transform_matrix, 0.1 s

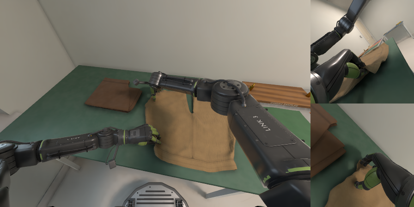R 648 4 782, 1 0 -100, 100 -4 1, 62, tips 15 8 124, 24 85 125, 7 85 125, -10 40 66, -21 39 59. L 333 -11 793, 10 -70 -71, -9 70 -71, 0, tips 15 -38 125, 22 -50 126, 2 -47 125, -13 -47 122, -28 -49 109. Base. Head 0 48. Camera 102 1 1311, 67 0 -75, 0 -100 0
right matrix: 0.044 0.999 0.011 0.648 0.999 -0.044 -0.001 0.004 -0.001 0.011 -1.000 0.782; gripper: 0.062; thumb: 0.015 0.008 0.124; index: 0.024 0.085 0.125; middle: 0.007 0.085 0.125; ring: -0.010 0.040 0.066; little: -0.021 0.039 0.059
left matrix: -0.990 -0.091 0.104 0.333 -0.138 0.702 -0.698 -0.011 -0.010 -0.706 -0.708 0.793; gripper: 0.000; thumb: 0.015 -0.038 0.125; index: 0.022 -0.050 0.126; middle: 0.002 -0.047 0.125; ring: -0.013 -0.047 0.122; little: -0.028 -0.049 0.109
base: 0.000 0.000 0.000
head: -0.001 0.839

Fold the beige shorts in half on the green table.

right matrix: 0.043 0.999 0.012 0.648 0.999 -0.043 -0.001 0.004 -0.001 0.012 -1.000 0.779; gripper: 0.063; index: 0.024 0.086 0.125; little: -0.021 0.039 0.060
left matrix: -0.990 -0.091 0.104 0.333 -0.138 0.703 -0.698 -0.011 -0.010 -0.706 -0.708 0.793; thumb: 0.019 -0.074 0.108; index: 0.019 -0.031 0.117; middle: 0.005 -0.038 0.120; ring: -0.013 -0.048 0.122; little: -0.028 -0.050 0.109
